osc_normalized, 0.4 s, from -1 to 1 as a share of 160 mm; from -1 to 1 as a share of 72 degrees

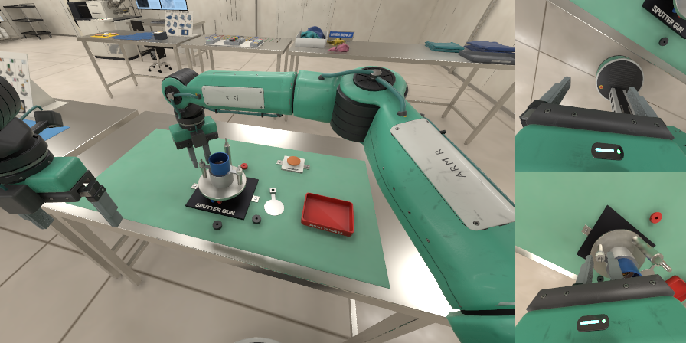R 600 149 126, -1 -1 -100, 47 -88 0, 27. L 347 299 207, 0 0 -100, 0 -100 0, 110. Camera 138 0 503, 74 -2 -68, -3 -100 0

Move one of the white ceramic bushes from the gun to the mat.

[-0.001, 0.002, -0.017, -0.001, 0.003, 0.000, 1.00, 0.000, 0.000, 0.000, 0.000, 0.000, 0.000, -1.00]
